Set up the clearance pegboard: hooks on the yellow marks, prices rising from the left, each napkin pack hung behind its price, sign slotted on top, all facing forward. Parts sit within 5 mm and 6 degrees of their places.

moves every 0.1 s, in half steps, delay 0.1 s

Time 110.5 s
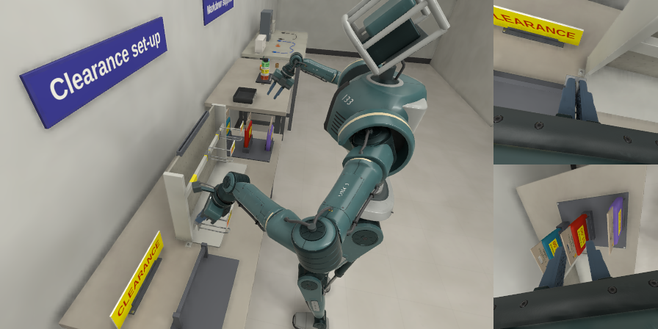C539 R536659590451587503586548482030e632633569 L464678399444582512521500598004e535617329

L491446588
L491444588
L493444587
L497448584
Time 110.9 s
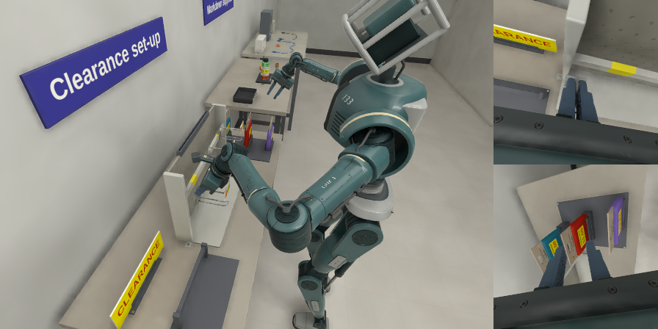C539 R536659590451587503586548482030e632633569 L462666418444582512521499598004e523618340

L498454573498502501500
L498462559e467486551
L499474540500500500500
L500484523
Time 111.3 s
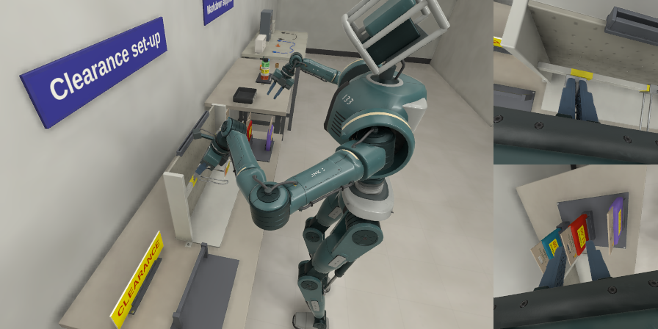C539 R536659590451587503586548482030e632633569 L461657432444582512522500598004e514617353

L501494510
hold
L500500500
hold
L498500501
L492502502
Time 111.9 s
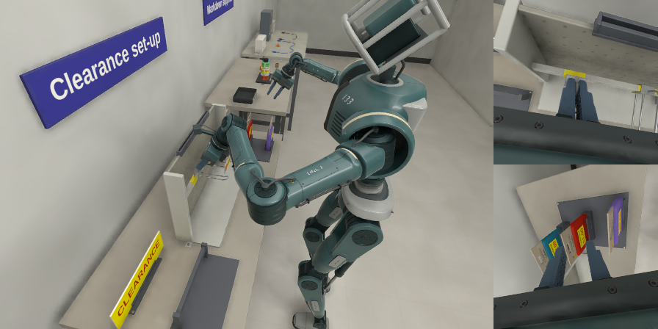C539 R536659590451587503586548482030e632633569 L461656435444582512521500598004e512616355

L485506504
L478512504
L476518505502498499500
L484524502
